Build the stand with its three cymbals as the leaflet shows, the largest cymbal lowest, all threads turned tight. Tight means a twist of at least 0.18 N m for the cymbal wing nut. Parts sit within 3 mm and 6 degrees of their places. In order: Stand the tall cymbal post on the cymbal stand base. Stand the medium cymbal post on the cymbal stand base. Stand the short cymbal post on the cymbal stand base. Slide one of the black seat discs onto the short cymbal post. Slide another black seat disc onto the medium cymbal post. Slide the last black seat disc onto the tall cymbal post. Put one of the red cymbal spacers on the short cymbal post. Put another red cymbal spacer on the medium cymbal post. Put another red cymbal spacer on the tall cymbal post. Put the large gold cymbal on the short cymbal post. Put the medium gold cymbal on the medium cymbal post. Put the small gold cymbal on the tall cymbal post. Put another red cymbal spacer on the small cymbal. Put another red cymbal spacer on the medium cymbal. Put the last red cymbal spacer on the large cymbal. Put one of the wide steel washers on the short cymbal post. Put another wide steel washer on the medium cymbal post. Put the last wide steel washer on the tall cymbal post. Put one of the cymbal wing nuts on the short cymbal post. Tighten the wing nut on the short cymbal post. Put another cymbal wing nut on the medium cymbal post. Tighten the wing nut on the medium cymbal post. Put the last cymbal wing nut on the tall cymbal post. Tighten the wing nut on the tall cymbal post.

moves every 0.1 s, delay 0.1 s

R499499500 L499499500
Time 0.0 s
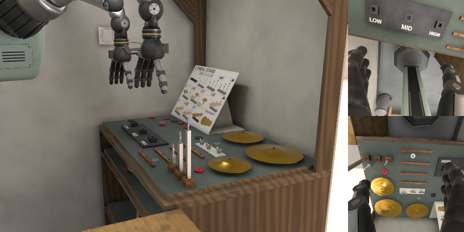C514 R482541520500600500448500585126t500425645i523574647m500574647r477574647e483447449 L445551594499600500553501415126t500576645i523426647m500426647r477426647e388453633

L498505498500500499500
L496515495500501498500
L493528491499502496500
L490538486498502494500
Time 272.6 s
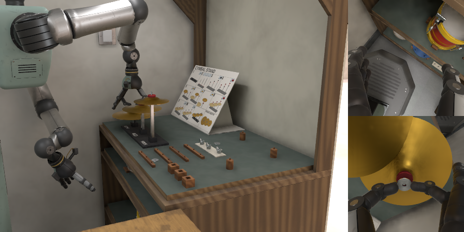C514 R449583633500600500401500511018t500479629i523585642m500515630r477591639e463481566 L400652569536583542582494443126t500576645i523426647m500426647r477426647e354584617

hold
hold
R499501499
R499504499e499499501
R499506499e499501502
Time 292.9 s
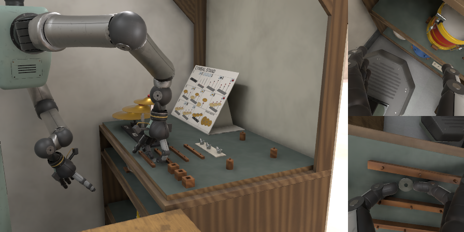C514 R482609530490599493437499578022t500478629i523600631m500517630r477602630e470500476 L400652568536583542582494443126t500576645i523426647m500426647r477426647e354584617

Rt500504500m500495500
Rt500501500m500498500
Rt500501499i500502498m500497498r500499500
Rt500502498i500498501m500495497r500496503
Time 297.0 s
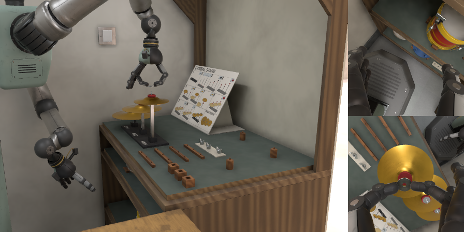C514 R475552573498599488401499511018t500479629i523582643m500515631r477583643e468456513 L400652568536583542582494443126t500576645i523426647m500426647r477426647e354584617

R499504503
hold
R498499500
R498499500
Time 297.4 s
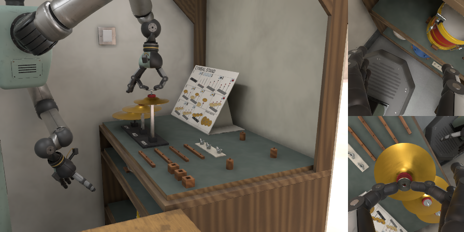C514 R475554574498599488401499511018t500479629i523582643m500515631r477583643e468456513 L400652569536583542582494443126t500576645i523426647m500426647r477426647e354584617

hold
hold
R498500501
R498501502
R499502502
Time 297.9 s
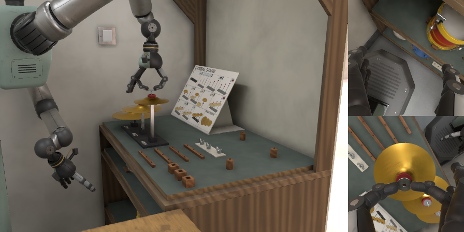C514 R475554574498599488401499511018t500479629i523582643m500515631r477583643e468456514 L400652568536583542582494443126t500576645i523426647m500426647r477426647e354584617

R499502502
R499502501
hold
hold
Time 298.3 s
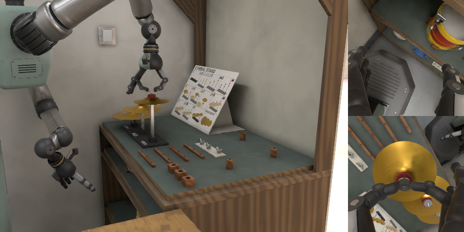C514 R476556575498599488401499511018t500479629i523582643m500515631r477583643e468457514 L400652568536583542582494443126t500576645i523426647m500426647r477426647e354584617

hold
R498501500
R498503500
R498505500
R498506500t500503499m500496498r500499500
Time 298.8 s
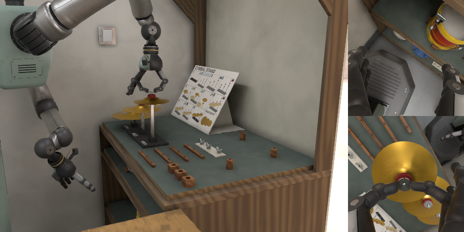C514 R475557575498599488401499511018t500479629i523582643m500515631r477583643e469458515 L400652568536583542582494443126t500576645i523426647m500426647r477426647e354584617

Rt500501499m500498499r500499500
Rt500499500m500501500r500501500
R499499500r500501500
Rt500498500m500502500
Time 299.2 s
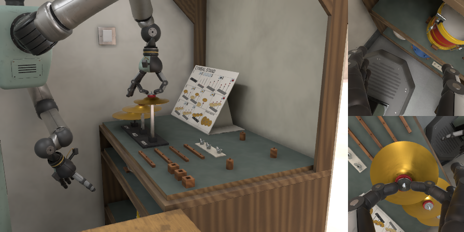C514 R475558575498599488401499511019t500478629i523582643m500515631r477583643e469458515 L400652568536583542582494443126t500576645i523426647m500426647r477426647e354584617

Rt500497500i500508496m500505500r500507496
Rt500497500i500512493m500506500r500513492
Rt500499500i500513492r500513491
Ri500511492r500511492
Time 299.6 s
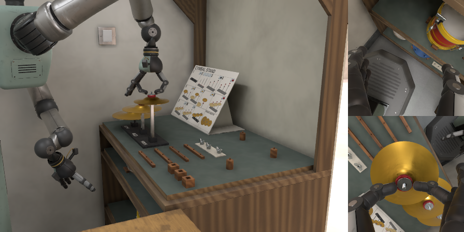C514 R475558575498599488401499511027t500476629i523592637m500520631r477594636e469458515 L400652568536583542582494443126t500576645i523426647m500426647r477426647e354584617

Rt500501500i500509493r500508494
Ri500506495
Ri500504497r500502498
Rr500502498
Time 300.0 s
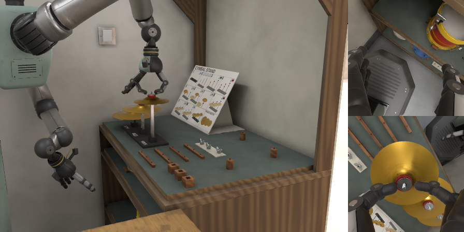C514 R475558575498599488401499511027t500477629i523602629m500521631r477600631e469458515 L400652568536583542582494443126t500576645i523426647m500426647r477426647e354584617

Ri500501499
Rr500503497
R498497500
R498485497
R499475492e491486490
R504480475500497500500r500504497
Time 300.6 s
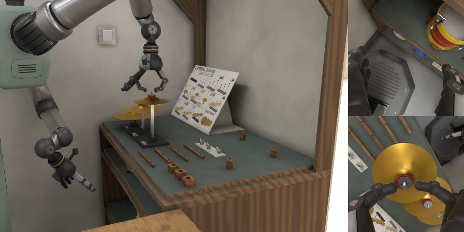C514 R475553573498599489401499511027t500477629i523602629m500521631r477600631e467455512 L400652569536583542582494443126t500576645i523426647m500426647r477426647e354584617

R511491459501495500500
R526498460502491500500r500502498
R542500470503487500500
R550500482503485500500e500504491
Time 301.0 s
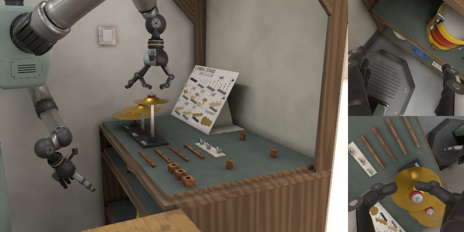C514 R487551557499600492400499497027t500477629i523602629m500521631r477603629e466458497 L400652568536583542582494443126t500576645i523426647m500426647r477426647e354584617

R553501490503484499500
R552506497503484499500
R550514501503484499500e513517515
R543526507503487499500e517524520
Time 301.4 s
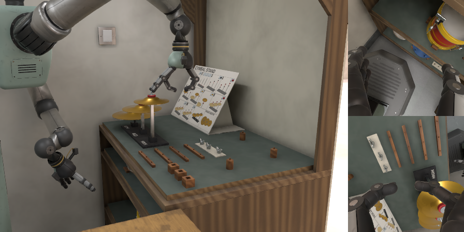C514 R510554556500600497403499474027t500477629i523602629m500521631r477603629e469461500 L400652569536583542582494443126t500576645i523426647m500426647r477426647e354584617

R536537512502489500500e519531523
R526544516502492499500e519536524
R519548519501494499500e517541523
R512549520501496499500e514541523
